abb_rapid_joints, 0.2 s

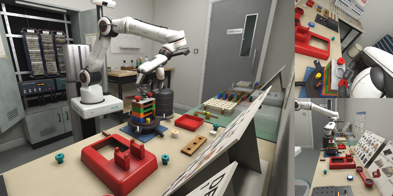R joints -23 26 80 -73 124 88, 589 90 168, -2 -4 -100, -28 -96 4, 8, tips 24 45 155, 25 87 157, 9 62 105, -14 57 94, -30 56 84. Torso joints 465. Base. Camera 1123 -361 361, -74 61 -29, 63 77 1
MoveAbsJ [-23.0,26.4,80.3,-72.9,123.9,87.9], vmax, fine, tool0;
g_MoveTo 8.3;
Set_thumb [24.3,44.8,154.8];
Set_index [24.9,87.2,157.0];
Set_middle [9.0,61.7,105.4];
Set_ring [-14.0,56.9,93.9];
Set_little [-30.0,55.6,84.2];
Set_torso [464.7];
Set_base [0.0,0.0,0.0];

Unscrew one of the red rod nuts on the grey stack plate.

MoveAbsJ [-23.3,25.4,81.8,-72.4,121.4,87.6], vmax, fine, tool0;
g_MoveTo 0.0;
Set_thumb [24.3,49.0,153.1];
Set_index [25.8,82.2,155.3];
Set_middle [9.0,61.7,101.5];
Set_ring [-14.0,57.9,90.3];
Set_little [-30.0,56.1,81.6];
